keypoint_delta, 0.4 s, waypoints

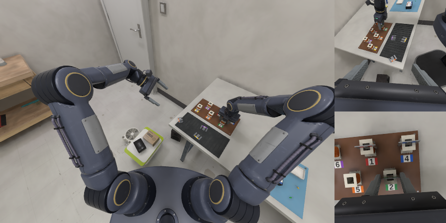R 399 650 431, 18 96 20, 74 0 -68, 47. L -32 457 473, 73 67 -13, -39 25 -88, 110. Camera 689, 0 79 62, 100 0 0

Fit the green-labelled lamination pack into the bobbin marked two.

R501500501490500507508500491 L498500500
